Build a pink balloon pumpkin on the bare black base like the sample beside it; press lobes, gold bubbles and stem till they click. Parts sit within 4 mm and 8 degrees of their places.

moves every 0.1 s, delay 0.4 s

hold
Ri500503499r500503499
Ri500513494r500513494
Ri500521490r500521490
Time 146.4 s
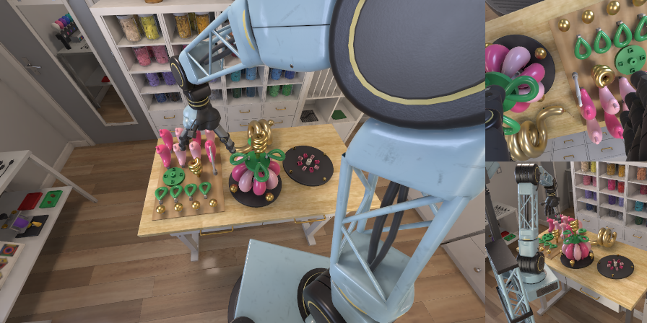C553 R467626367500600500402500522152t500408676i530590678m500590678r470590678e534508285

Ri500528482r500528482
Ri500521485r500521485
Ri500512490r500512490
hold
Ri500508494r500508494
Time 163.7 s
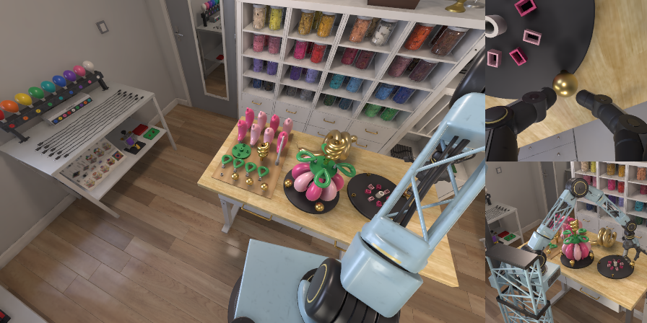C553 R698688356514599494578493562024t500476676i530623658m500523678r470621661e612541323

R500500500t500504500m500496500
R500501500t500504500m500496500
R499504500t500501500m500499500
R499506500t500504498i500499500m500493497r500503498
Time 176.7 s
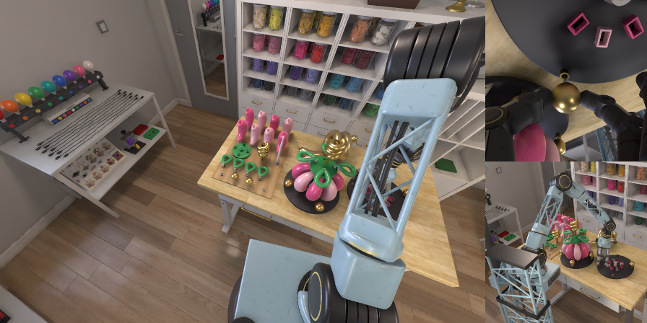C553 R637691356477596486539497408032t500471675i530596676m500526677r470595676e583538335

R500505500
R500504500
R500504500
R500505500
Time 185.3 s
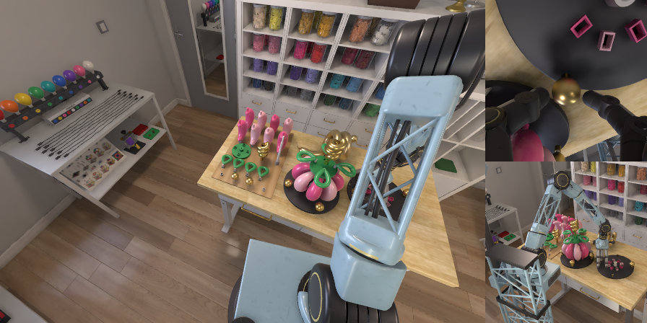C553 R637693356486599492540498408043t500466675i530611667m500532677r470612667e580535332

R501494501500500497500t500505500m500495500
R500495501500500497500t500505500i500501500m500495500
R499497501499500497500m500495500
R500498500499500497500t500504500m500495500
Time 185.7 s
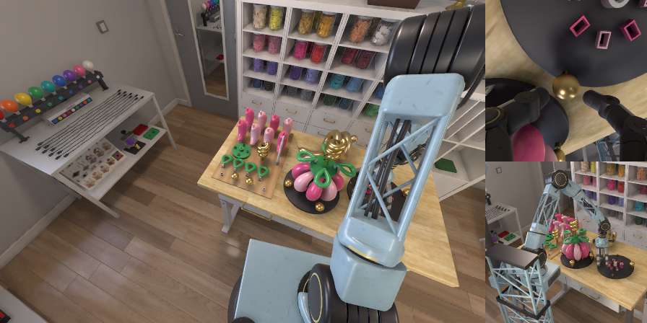C553 R637689356489599492540497408041t500467676i530623657m500531678r470620661e577532330

R501498500500499497500t500505500m500495500
R500498500500499497500m500495500
Rt500504500m500495500
Rt500504500m500495500
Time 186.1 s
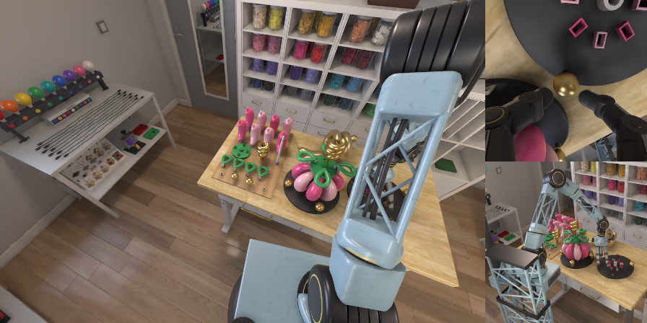C553 R637688356493599491540495408030t500472676i530625656m500525678r470620661e574531330

Rt500504500m500495500
Rt500504500m500495500
R500500500t500504500m500495500
R500502500t500504500
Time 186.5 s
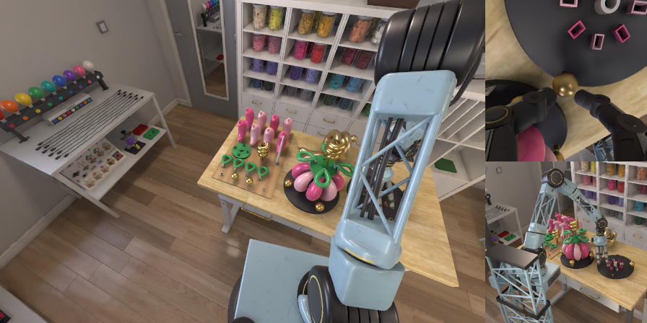C553 R637687356496600491541493409020t500477676i530625657m500520678r470620661e572530330

R500504500t500504500
R500506500t500501500m500498499
R500507500t500504499i500498502m500491497r500503497
R500508500t500502500i500499500m500499500r500505495
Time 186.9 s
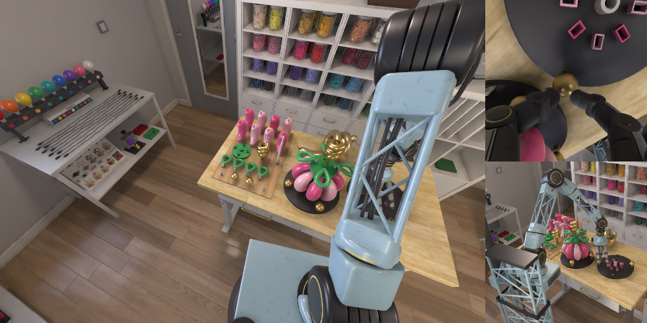C553 R637687356496600491541493409010t500481676i530625657m500514678r470620661e572531330

R499510501t500503499i500499501m500495499r500504496
R499512502t500507497i500496503m500489496r500502499
R499515502t500503499i500497503m500494499r500499500
R499516502
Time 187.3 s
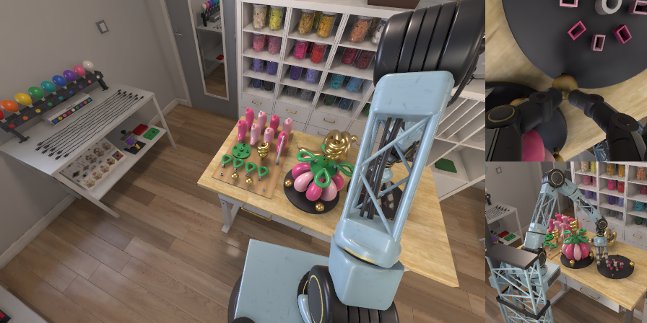C553 R637689356496600491541493409005t500484675i530624657m500512677r470619662e573532331

R499516502i500496503r500498501
R499516501500500500500i500497502r500496503
hold
Ri500497502
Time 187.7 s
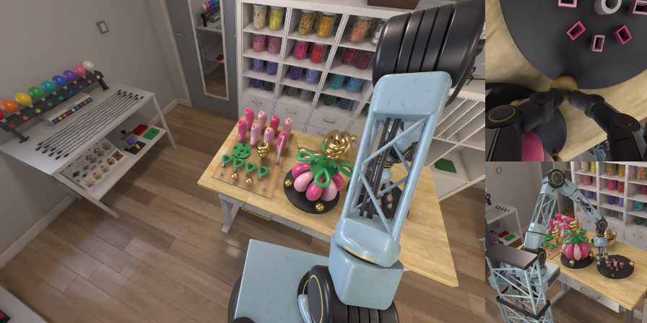C553 R638690357496600491540493409005t500485675i530620661m500513676r470619662e573532332

Rm500493500
R499512501t500499500i500501500m500497501r500502499
R499508501t500494501i500506495m500504502r500507494
R499504501t500491501i500510492m500509502r500510492
